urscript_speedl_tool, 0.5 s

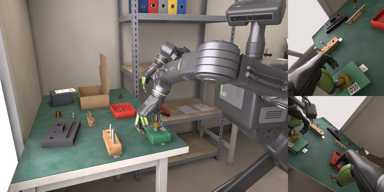R 32 274 997, 1 100 0, -94 0 -34, 15, tips 15 26 124, 15 69 125, 6 43 74, -10 40 66, -22 39 59. L 26 360 743, 20 98 5, 94 -21 25, 55, tips 12 -7 124, 23 -77 125, 6 -77 125, -10 -41 66, -21 -39 59. Base. Camera 417, 0 29 96, 100 0 0

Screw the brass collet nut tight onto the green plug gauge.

speedl(in_tool([0.000, 0.001, 0.000, 0.00, 0.00, 0.00]), a=5) # right
rq_move(215) # right
set_thumb([0.000, 0.000, 0.000]) # right
set_index([0.000, 0.000, 0.000]) # right
set_middle([0.000, 0.000, 0.000]) # right
set_ring([0.000, 0.000, 0.000]) # right
set_little([0.000, 0.000, 0.000]) # right
speedl(in_tool([0.040, -0.028, -0.007, 0.01, 0.02, -0.05]), a=5) # left
rq_move(144) # left
set_thumb([0.008, -0.014, -0.001]) # left
set_index([0.000, 0.000, 0.000]) # left
set_middle([0.000, 0.000, 0.000]) # left
set_ring([0.000, 0.000, 0.000]) # left
set_little([0.000, 0.000, 0.000]) # left
set_base([0.001, 0.001, 0.001])
